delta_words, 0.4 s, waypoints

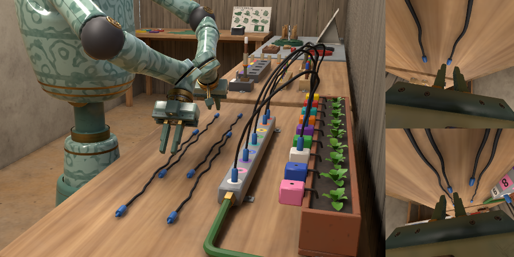R -60 384 1097, -19 76 -63, 96 0 -29, 18. L 72 386 1541, 17 76 62, -96 -1 27, 18. Base. Camera 439, 0 29 96, 100 0 0

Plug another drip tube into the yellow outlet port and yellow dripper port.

R left 6 down 22 near 32 tipaway 0 L right 10 down 26 away 34 tipaway 0 B500501500
